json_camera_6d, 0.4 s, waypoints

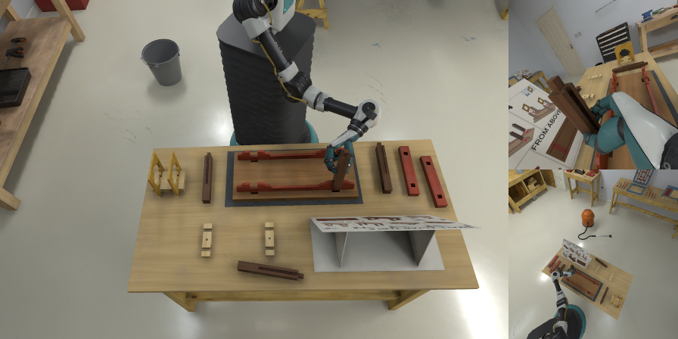R 290 0 1161, 1 100 -2, -100 2 7, 22, tips 14 27 124, 24 64 126, 7 64 125, -10 41 58, -20 38 54. Base. Camera 1156, -6 -52 -85
{"arm": {"position": [0.290, 0.000, 1.161], "rotation": [-0.075, -0.016, -0.997, -0.997, 0.016, 0.075], "gripper": 0.022, "thumb": [0.014, 0.027, 0.124], "index": [0.024, 0.064, 0.126], "middle": [0.007, 0.064, 0.125], "ring": [-0.010, 0.041, 0.058], "little": [-0.020, 0.038, 0.054]}, "base": [0.000, 0.000, 0.000]}

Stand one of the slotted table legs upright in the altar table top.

{"arm": {"position": [0.291, 0.005, 1.169], "rotation": [-0.075, -0.016, -0.997, -0.997, 0.016, 0.075], "gripper": 0.007, "thumb": [0.019, 0.055, 0.114], "index": [0.022, 0.049, 0.120], "middle": [0.006, 0.050, 0.120], "ring": [-0.010, 0.041, 0.057], "little": [-0.020, 0.038, 0.054]}, "base": [0.000, 0.000, 0.000]}
